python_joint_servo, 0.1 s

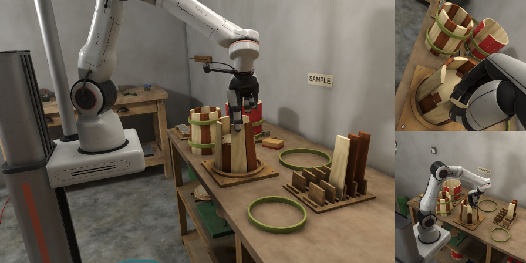R joints 25 16 110 -124 -73 86, 521 -103 202, -4 -10 -99, 35 93 -10, 9, tips 22 50 177, 34 80 178, 9 81 178, -14 61 79, -31 59 72. Torso joints 585. Base. Camera 126 -1004 494, 25 92 -30, 96 -29 -8
arm.servo_j([0.443, 0.278, 1.920, -2.163, -1.277, 1.505])
arm.gripper.move(0.009)
arm.move_thumb(0.022, 0.050, 0.177)
arm.move_index(0.034, 0.080, 0.178)
arm.move_middle(0.009, 0.081, 0.178)
arm.move_ring(-0.014, 0.061, 0.079)
arm.move_little(-0.031, 0.059, 0.072)
torso.move(0.585)
base.move(0.000, 0.000, 0.000)

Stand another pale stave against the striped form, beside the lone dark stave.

arm.servo_j([0.444, 0.251, 1.898, -2.160, -1.327, 1.553])
arm.gripper.move(0.014)
arm.move_thumb(0.022, 0.048, 0.177)
arm.move_index(0.034, 0.082, 0.178)
arm.move_middle(0.009, 0.084, 0.178)
